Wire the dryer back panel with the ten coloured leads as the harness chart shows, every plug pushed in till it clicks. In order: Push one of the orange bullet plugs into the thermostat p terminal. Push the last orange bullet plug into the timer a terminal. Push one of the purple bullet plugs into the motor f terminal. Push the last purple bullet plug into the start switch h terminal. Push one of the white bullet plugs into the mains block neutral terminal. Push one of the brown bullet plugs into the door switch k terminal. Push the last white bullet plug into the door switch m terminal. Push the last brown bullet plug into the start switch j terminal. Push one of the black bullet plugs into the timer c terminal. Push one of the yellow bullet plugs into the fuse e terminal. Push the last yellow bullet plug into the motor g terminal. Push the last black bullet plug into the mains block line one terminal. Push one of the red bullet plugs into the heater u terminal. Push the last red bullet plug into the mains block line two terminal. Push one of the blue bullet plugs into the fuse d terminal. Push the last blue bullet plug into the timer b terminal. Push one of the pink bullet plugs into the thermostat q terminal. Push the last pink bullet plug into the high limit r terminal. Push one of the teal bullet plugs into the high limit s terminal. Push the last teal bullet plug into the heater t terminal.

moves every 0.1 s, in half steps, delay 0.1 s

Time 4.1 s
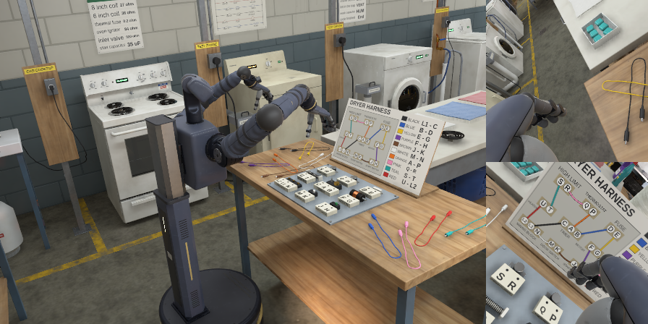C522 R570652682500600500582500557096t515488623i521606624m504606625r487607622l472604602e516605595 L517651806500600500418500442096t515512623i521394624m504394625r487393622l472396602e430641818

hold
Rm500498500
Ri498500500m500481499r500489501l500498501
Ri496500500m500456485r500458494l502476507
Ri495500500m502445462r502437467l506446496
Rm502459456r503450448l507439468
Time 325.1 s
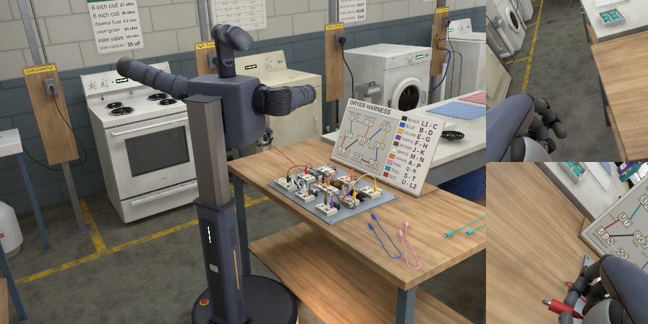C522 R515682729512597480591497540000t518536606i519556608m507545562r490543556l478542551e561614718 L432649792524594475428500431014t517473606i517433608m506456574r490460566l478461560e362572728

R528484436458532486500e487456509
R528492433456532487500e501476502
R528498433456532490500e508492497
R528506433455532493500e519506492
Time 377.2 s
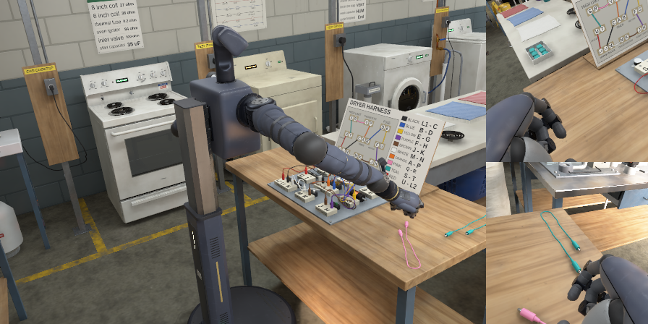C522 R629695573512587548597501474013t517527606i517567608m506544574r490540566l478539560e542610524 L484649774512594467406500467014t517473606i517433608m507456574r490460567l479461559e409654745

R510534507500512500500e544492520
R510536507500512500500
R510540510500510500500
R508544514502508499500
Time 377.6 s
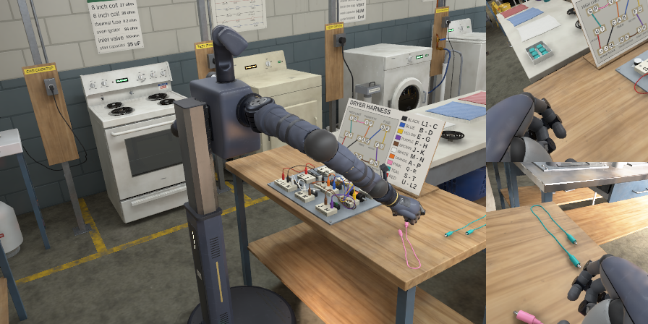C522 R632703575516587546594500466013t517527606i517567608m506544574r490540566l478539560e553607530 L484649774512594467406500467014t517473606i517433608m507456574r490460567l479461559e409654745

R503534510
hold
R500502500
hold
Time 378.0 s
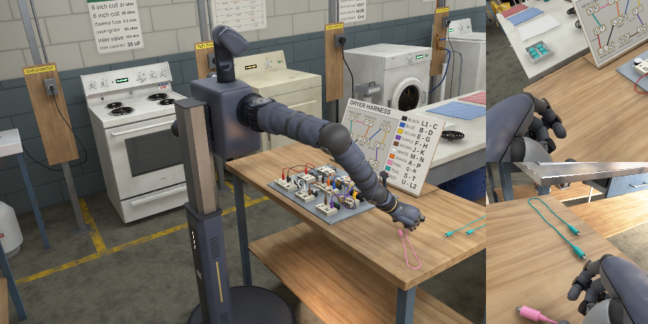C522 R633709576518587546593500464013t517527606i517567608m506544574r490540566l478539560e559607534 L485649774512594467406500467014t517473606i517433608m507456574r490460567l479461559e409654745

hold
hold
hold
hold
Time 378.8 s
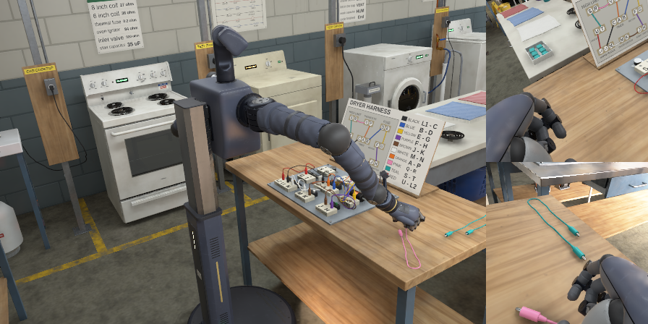C522 R633709576518587546593500464013t517527606i517567608m506544574r490540566l478539560e559607534 L484649774512594467406500467014t517473606i517433608m507456574r490460567l479461559e409654745

R517534544502500499500e542524534 Le501502502
R516546546e535540534
R511548532e520546525
R504536516e512536516
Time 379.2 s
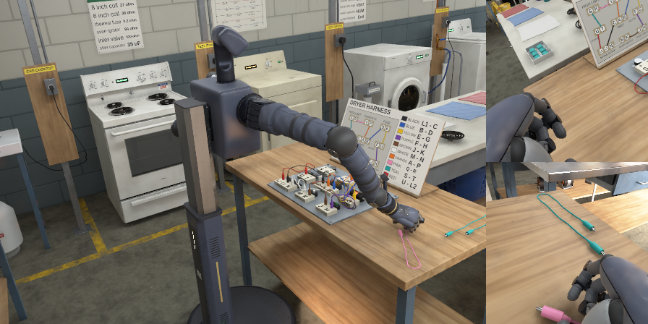C522 R636718585518586547593500464013t517527606i517567608m506544574r490540566l478539560e566614540 L485649774512594467406500467014t517473606i517433608m507456574r490460567l479461559e409654745

R499516506502500499500e501516504
hold
Ri500499500
Rt500505500i500495500
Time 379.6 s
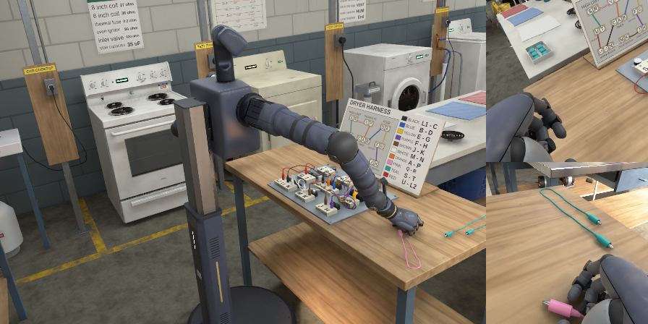C522 R636719586519586547593500464013t517527606i517567608m506544574r490540566l478539560e566616541 L484649774512594467406500467014t517473606i517433608m507456574r490460567l479461559e409654745

hold
Ri501495500
Ri501495500
Ri501495500
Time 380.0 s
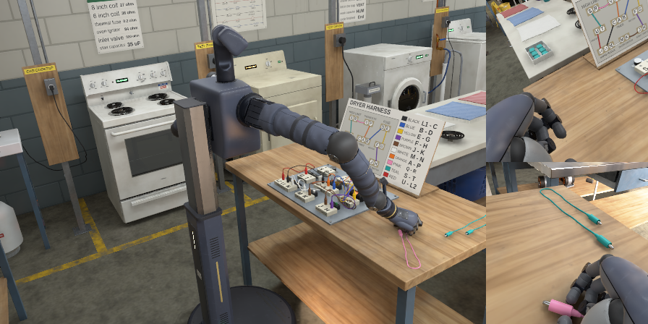C522 R636719586519586547593500464005t518532606i518561608m506544574r490540566l478539560e566616541 L484649774512594467406500467014t517473606i517433608m507456574r490460567l479461559e409654745

Rt499501500i500495500
Rt499503500i500495500
Rt499500500i500499500
Rt501502499i501497498m500500499r500500499l501500499
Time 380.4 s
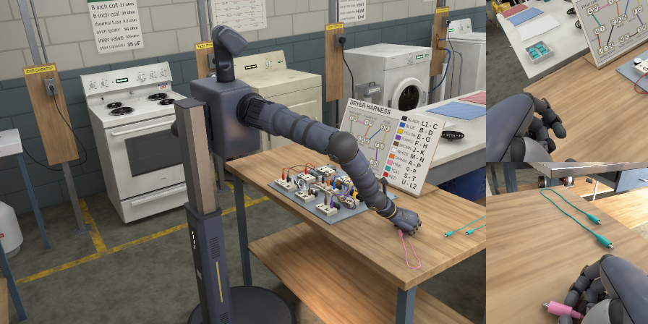C522 R636719586519586547593500464002t517533606i518557608m506544574r490540566l478539560e566616541 L484649774512594467406500467014t517473606i517433608m507456574r490460567l479461559e409654745

Rt501506497i501495496m500500497r500500497l501500497
Rt501505498i501495497
Rt500503499i500496499m500500497r500500497
Rm500500497r500500497l500500498
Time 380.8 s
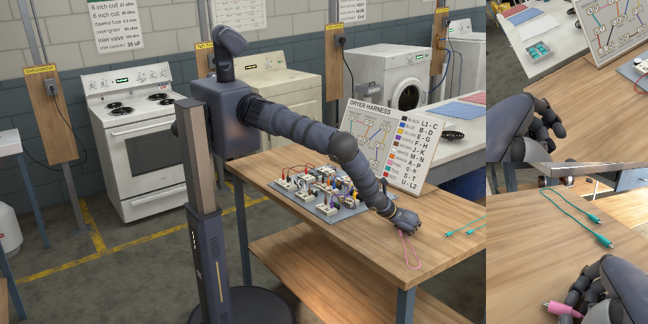C522 R636719586519586547593500464001t518534606i519557607m506544571r490540563l479539557e566616541 L484649774512594467406500467014t517473606i517433608m507456574r490460567l479461559e409654745

Rm500500497l500500498
Rm500500497r500500497l500500498
Rm500500497l500501498
Ri501496498m500500497r500501498l500501498
R501486502498500501500t500506497i501493496
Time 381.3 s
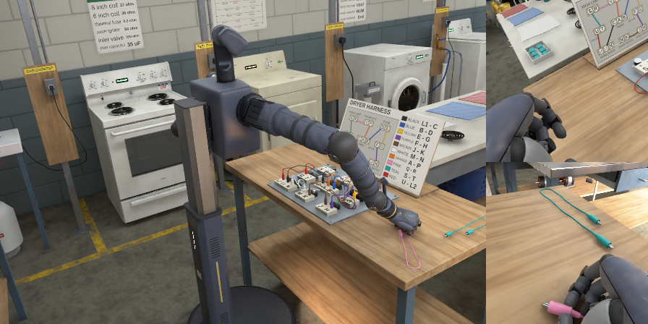C522 R636719586519586547593500464001t518534606i518557608m506544566r491540559l479540554e566616541 L484649774512594467406500467014t517473606i517433608m507456574r490460567l479461559e409654745

R501462502495498504500t501510495i502490494m500501498l500501498
R498442518488494504500r499501499
R490434541479490505500t501511495i502490494r499501498
R484432561473488510500t501512495i502489494m500500499
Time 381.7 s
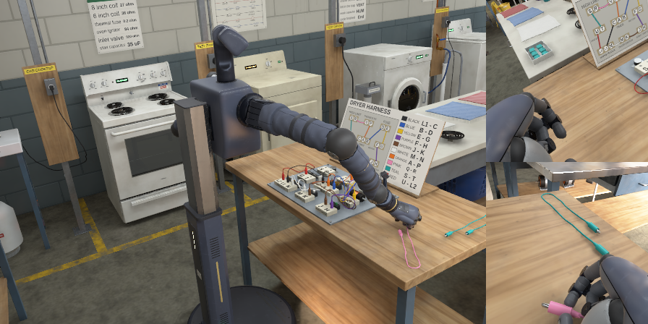C522 R636710588516589542594499466001t518534606i519556608m506545564r490541558l478541552e564610538 L484648774512594467406500467014t517473606i517433608m507456574r490460567l479461559e409654745

R478436580467486512500t502514493i503487492r500501499
R475440595461482511500t502516491i504484490l500500499
R471440600460482509500t502518489i504482488r500501499
R471440600460482509500t502520487i504481486r500501499
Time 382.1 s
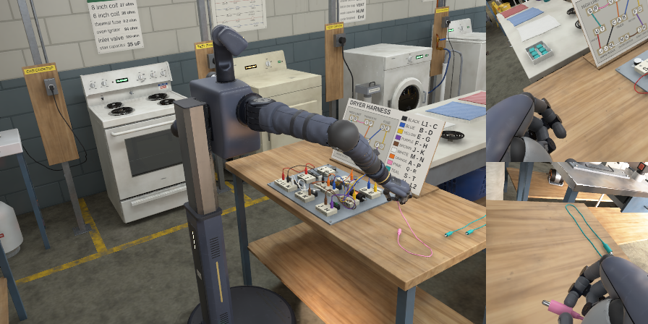C522 R630697605505598519597499477000t518535606i518556608m506545563r490542557l478541551e571606544 L484649774512594467406500467014t517473606i517433608m507456574r490460567l479461559e409654745

R471442600459482508500t503522486i505479484
R470444603457482506500
R470452608456482504500
R469462611455482503500e563472649
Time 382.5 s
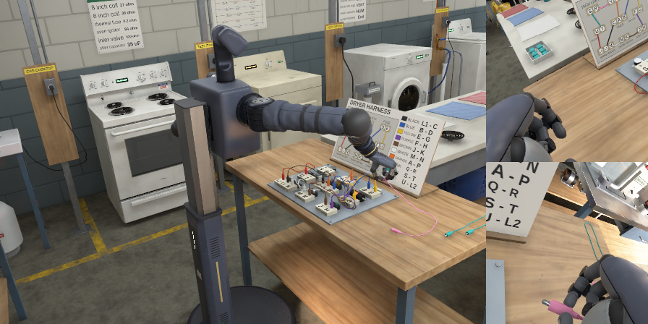C522 R623684626500599488600499491000t518535606i519556608m506545563r490543556l478541551e585601565 L484649774512594467406500467014t517473606i517433608m507456574r490460567l479461559e409654745

R466476611454482501500e550476659
R466486611454480498500t502520488i504481486e533490669
R466496611456480497500t502518488m500500499l500501500e514502667
R464502607455482496500t501514492i503485490m500501498r500501499l500501499e496508668
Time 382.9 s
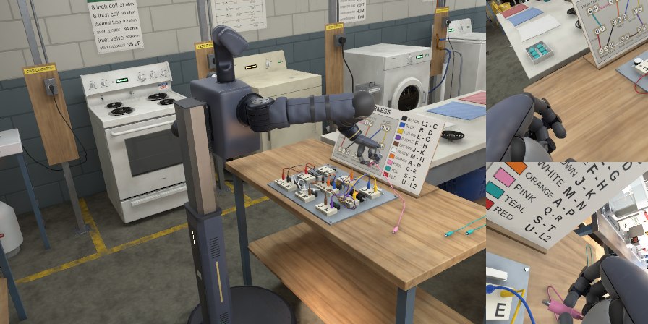C522 R616679649504589455600498506000t518535606i519556608m506545563r490543556l478541551e592598601 L484649774512594467406500467014t517473606i517433608m507456574r490460567l479461559e409655745

R464508607455482493500t501510494i502489493
R465516609457482492500
R463530606457482492500t501511494i502488492m500500501l501500501
R464542597459482490500t501513493i502486491
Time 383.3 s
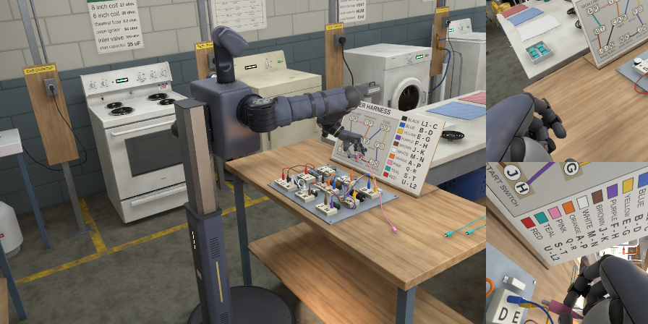C522 R609681671516569429598497520001t518535606i519556608m506546561r490544555l478542550e584606636 L484649774512594467406500467014t517473606i517433608m507456574r490460567l479461559e409655745

R472560574465482489500t502516491i503484489e431598596
R482574547473486490500t502518489i502482487e440612553
R491570519483490493500t502520487i503481485e455594523
R498554501492494496500t503522486i505479484e471564508
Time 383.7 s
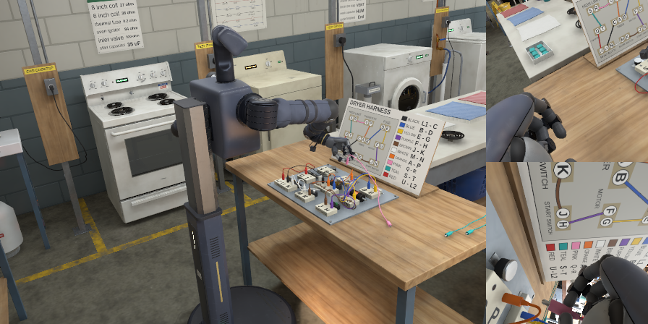C522 R604694685528548417595497530000t518535606i519556608m506546562r490544555l478542551e571627651 L484649774512594467406500467014t517473606i517433608m507456574r490460567l479461559e409655745

R502530496496496498500e487532499
Rt502520488i504481486
Rt502515491i504484489m500500499l500500499
Rt501511494i502488492
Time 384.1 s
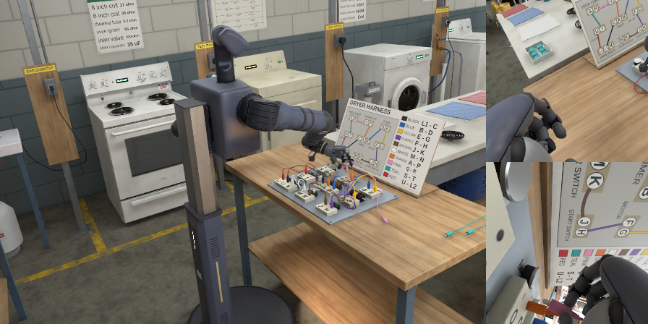C522 R604699685530545416594497533000t518535606i519556609m506546562r490544555l478542551e569631651 L484649774512594467406500467014t517473606i517433608m507456574r490460567l479461559e409655745

Rt501510495i502489493
hold
R500502497m500500501l500500501
Rt503511493
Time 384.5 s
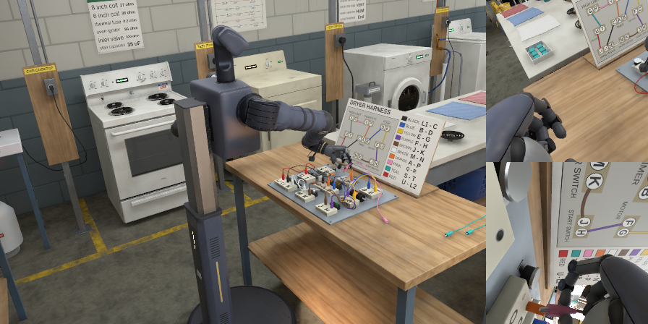C522 R604699685531545416594497533000t516535607i526554608m506546561r490544555l478542550e569631651 L484649774512594467406500467014t517473606i517433608m507456574r490460567l479461559e409655745

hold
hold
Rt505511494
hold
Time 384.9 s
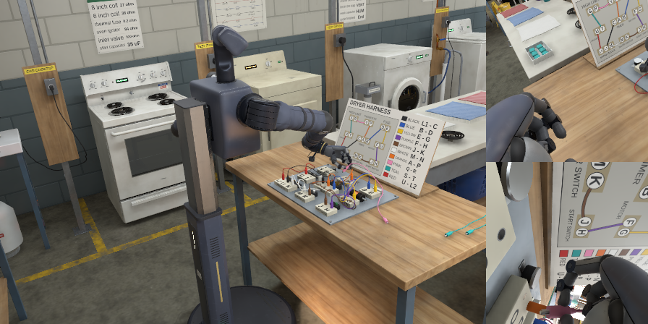C522 R604699685531545416594497533000t516535607i526553607m506546562r490544555l478542551e569631651 L484649774512594467406500467014t517473606i517433608m507456574r490460567l479461559e409655745

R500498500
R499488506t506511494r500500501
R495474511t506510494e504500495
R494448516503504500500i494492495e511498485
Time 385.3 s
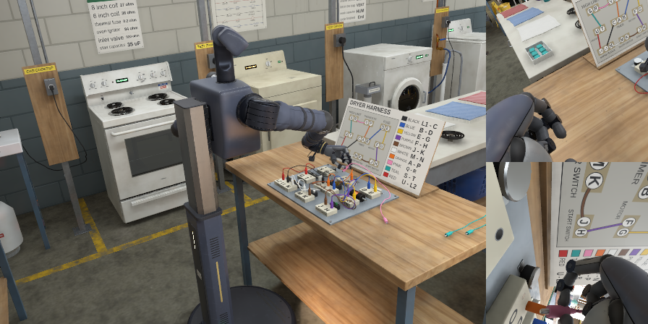C522 R604697686531545416594497533000t517534607i526554608m506546562r490544556l478542551e569631651 L484649774512594467406500467014t517473606i517433608m507456574r490460567l479461559e409654745

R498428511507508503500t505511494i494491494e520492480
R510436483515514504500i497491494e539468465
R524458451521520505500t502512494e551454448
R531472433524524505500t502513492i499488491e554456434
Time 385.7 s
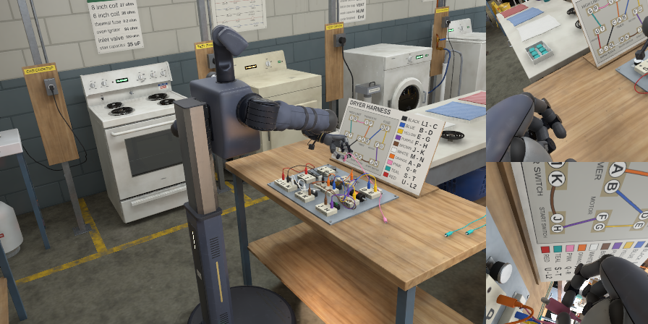C522 R604685685523553418597496525001t520534607i524555609m506546562r490544556l478542551e577625643 L484649774512594467406500467014t517473606i517433608m507456574r490460567l479461559e409654745

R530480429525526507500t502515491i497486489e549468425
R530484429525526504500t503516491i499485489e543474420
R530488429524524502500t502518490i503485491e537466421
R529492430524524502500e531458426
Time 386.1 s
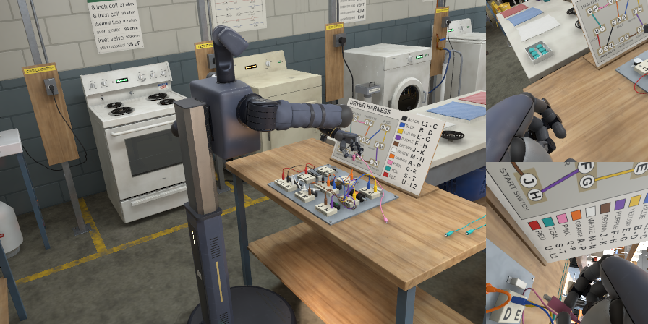C522 R610681669507568427600497506001t520535606i519555608m506546562r490544556l478542551e587618626 L484649774512594467406500467014t517473606i517433608m507456574r490460567l479461559e409655745

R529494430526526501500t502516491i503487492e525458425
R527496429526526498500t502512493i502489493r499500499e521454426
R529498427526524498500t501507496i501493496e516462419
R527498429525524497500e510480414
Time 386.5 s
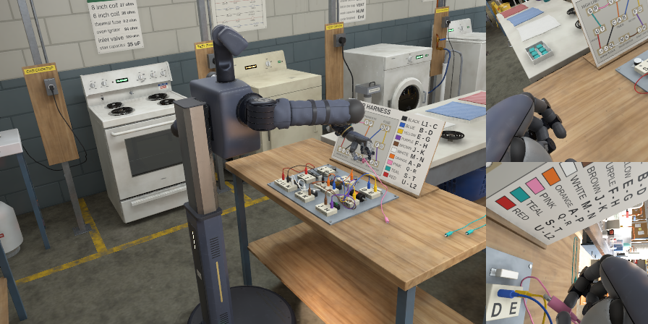C522 R616681654495581442599497487001t521535606i519556608m506546562r490543556l478542551e592609609 L484649774512594467406500467014t517473606i517433608m507456574r490460567l479461559e409655745

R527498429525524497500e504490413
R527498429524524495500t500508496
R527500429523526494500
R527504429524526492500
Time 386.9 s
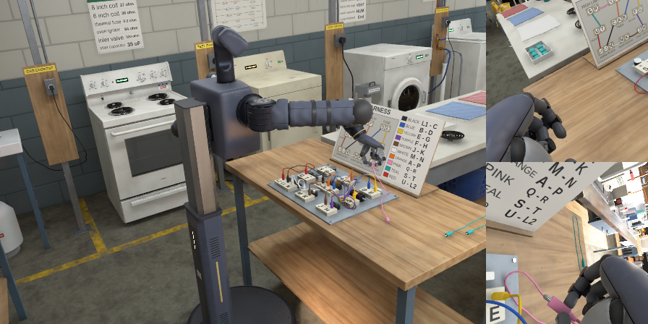C522 R622681639488591460595499469001t520535606i519556608m506546562r489543555l478542551e592607590 L484649774512594467406500467014t517473606i517433608m507456574r490460567l479461559e409655745

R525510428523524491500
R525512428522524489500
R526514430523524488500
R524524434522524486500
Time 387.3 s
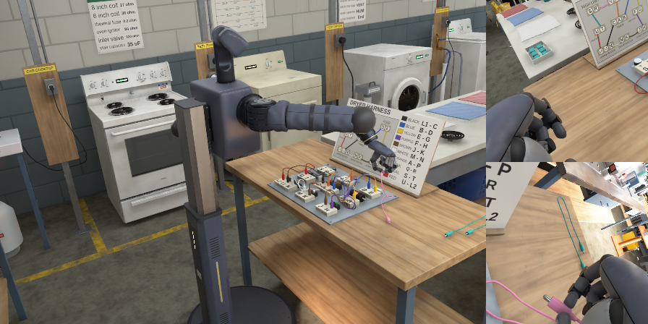C522 R628683624489597479587499451001t520535606i518556608m506546562r489543555l478542551e588609572 L484649774512594467406500467014t517473606i517433608m507456574r490460567l479461559e409655745

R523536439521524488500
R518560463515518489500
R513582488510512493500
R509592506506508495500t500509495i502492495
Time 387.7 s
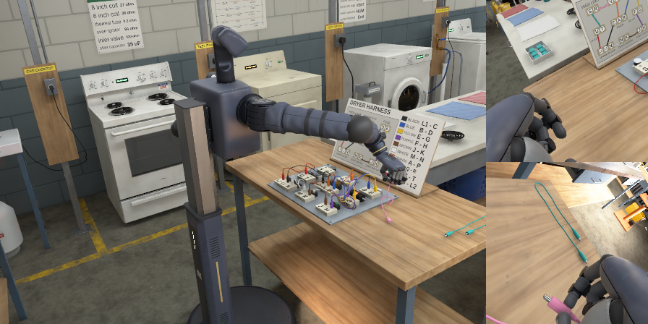C522 R632694614495600494579500438001t520535606i518556608m506546562r489543555l478542551e585615566 L484648774512594467406500467014t517473606i517433608m507456574r490460567l479461559e409655745

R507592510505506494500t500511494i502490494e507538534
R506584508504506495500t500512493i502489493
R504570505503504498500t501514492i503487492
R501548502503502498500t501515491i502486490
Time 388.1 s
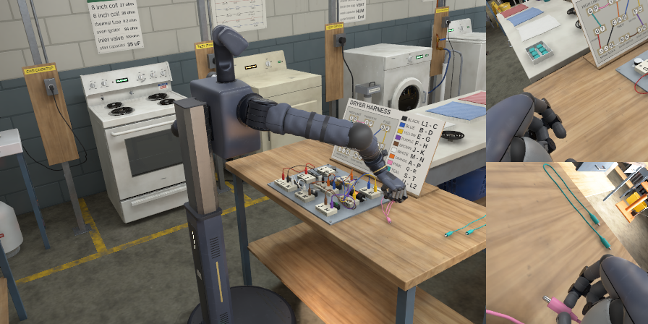C522 R634713616498600497575500434001t519535606i521556609m506546562r489543555l478542551e586623573 L484649774512594467406500467014t517473606i517433608m507456574r490460567l479461559e409655745

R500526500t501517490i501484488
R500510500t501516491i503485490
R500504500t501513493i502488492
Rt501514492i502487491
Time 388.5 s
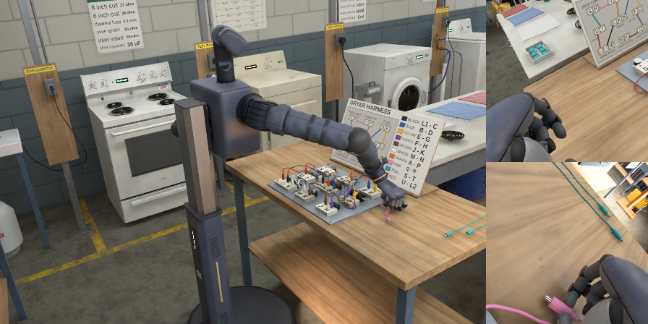C522 R634718616499600499575500434001t519535606i519556608m506546562r489543555l478542551e585625574 L484649774512594467406500467014t517473606i517433608m507456574r490460567l479461559e409655745

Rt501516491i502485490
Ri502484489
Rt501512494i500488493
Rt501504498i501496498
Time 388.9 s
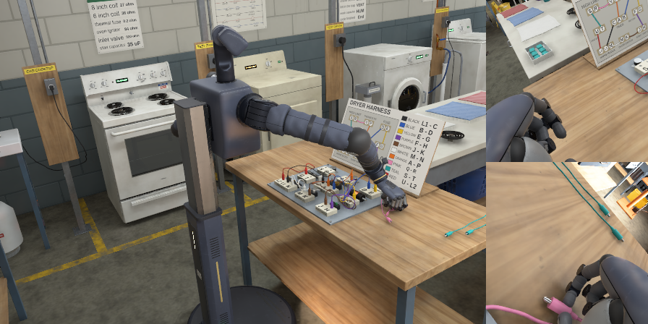C522 R634719617499600499575500434001t519535606i519556608m506546562r489543555l478542551e585625574 L484649774512594467406500467014t517473606i517433608m507456574r490460567l479461559e409655745

Rt500499500i500501500
Rt500497500i499502500
Rt500496502i499504500
Rt500495502i500505500m500500501r500500501
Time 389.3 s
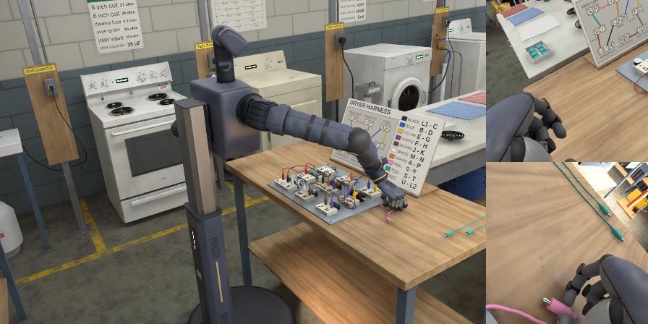C522 R634719616499600499575500434004t519533606i521558609m506546562r489543555l478542551e585625574 L484649774512594467406500467014t517473606i517433608m507456574r490460567l479461559e409655745

Rt499492500i498510499m500499505r500499502l500500503
Rt499496498i498508499m500498507r500498506l500498504
Rt499498499i498505500m500498507r500498507l501497506
Ri498501500m500500506r500499504l501499503
